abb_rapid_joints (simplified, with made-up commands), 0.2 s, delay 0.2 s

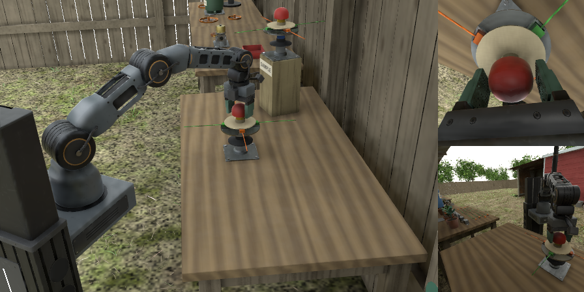R joints 24 55 50 0 75 166, 618 -249 167, -1 0 -100, -18 -98 0, 68. Torso joints 514. Base. Camera -745 -894 848, 77 42 -48, 45 -89 -4
MoveAbsJ [24.0,55.3,49.7,-0.2,75.4,166.4], v10, fine, tool0;
g_MoveTo 67.9;
Set_torso [513.6];
Set_base [0.0,0.0,0.0];

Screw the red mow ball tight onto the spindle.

MoveAbsJ [24.0,55.2,49.6,-0.1,75.5,131.0], v10, fine, tool0;
